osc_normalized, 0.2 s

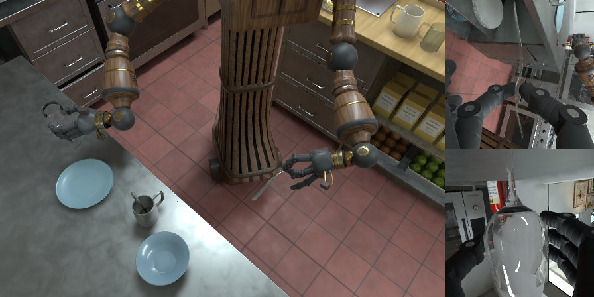R 259 -785 126, -31 -94 -18, 95 -31 0, 64, tips 0 -44 145, 23 31 146, 0 37 147, -23 36 147. L 592 -74 104, -29 -84 -47, -26 -40 88, 0, tips 0 8 144, 23 -77 145, 0 -8 146, -23 -78 145. Camera 1099 -413 1041, -55 13 -82, 22 98 1

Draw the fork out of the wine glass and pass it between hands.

[-0.012, -0.007, 0.000, 0.000, 0.000, -0.004, 0.23, 0.000, 0.000, 0.000, 0.000, 0.000, 0.000, 0.000, 0.000, 0.000, 0.000, 0.000, 0.000, 0.005, -0.011, 0.002, 0.000, 0.000, -0.004, 1.00, 0.000, 0.000, 0.000, 0.000, 0.000, 0.000, 0.000, 0.000, 0.000, 0.000, 0.000, 0.000]
